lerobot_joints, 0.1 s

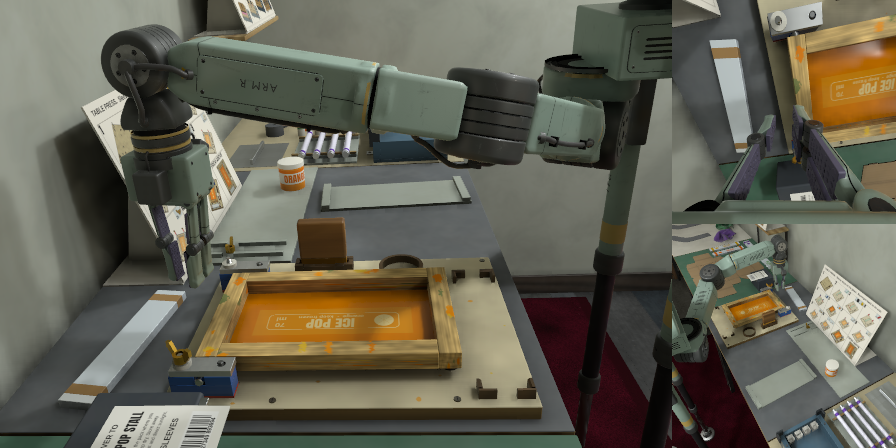R joints -61 107 85 64 77 101 95, 779 286 124, 0 1 -100, -98 18 0, 21. Torso joints 586. Base. Camera 529 888 454, 9 -90 -42, -100 -7 -7
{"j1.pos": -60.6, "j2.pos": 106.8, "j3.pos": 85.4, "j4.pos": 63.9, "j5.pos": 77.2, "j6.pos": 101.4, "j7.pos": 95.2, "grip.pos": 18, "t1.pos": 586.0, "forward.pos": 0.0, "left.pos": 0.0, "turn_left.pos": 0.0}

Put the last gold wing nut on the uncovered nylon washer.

{"j1.pos": -59.2, "j2.pos": 106.8, "j3.pos": 84.9, "j4.pos": 69.7, "j5.pos": 75.9, "j6.pos": 100.4, "j7.pos": 85.4, "grip.pos": 13, "t1.pos": 586.0, "forward.pos": 0.0, "left.pos": 0.0, "turn_left.pos": 0.0}
